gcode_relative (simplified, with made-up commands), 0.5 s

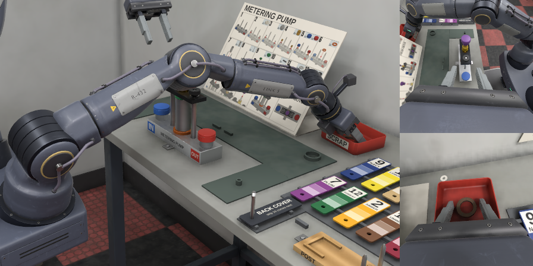R 794 -457 17, 68 -18 -71, -24 -97 1, 62. L 490 -48 242, -19 -68 -71, -96 27 0, 46. Base. Camera -420 -1111 620, 64 64 -42, 71 -70 3

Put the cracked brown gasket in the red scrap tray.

T1 G91 G1 X-12.3 Y3.3 Z26.5
